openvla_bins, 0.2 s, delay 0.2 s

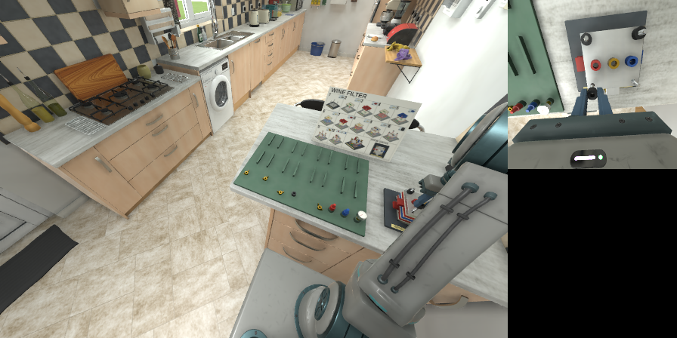R 592 126 594, 0 66 75, 89 34 -29, 18. Base. Camera 669, 0 -65 -76

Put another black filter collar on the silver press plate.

128 131 131 128 128 128 15 128 128 128
